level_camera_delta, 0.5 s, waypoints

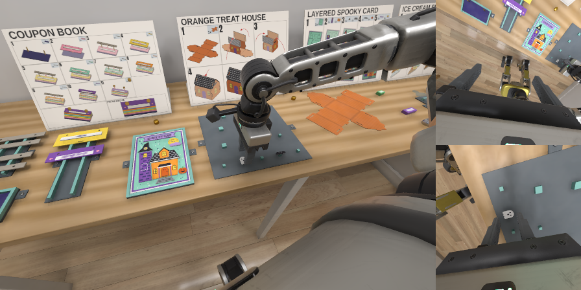R 74 364 295, 0 100 0, -23 0 97, 36. L -306 -46 127, 0 100 0, 89 0 46, 110. Base. Head -27 48. Camera 408, 0 75 67, 100 0 0

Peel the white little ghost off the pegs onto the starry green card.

R498522500500498500500 L500501500500500500500 B500500500
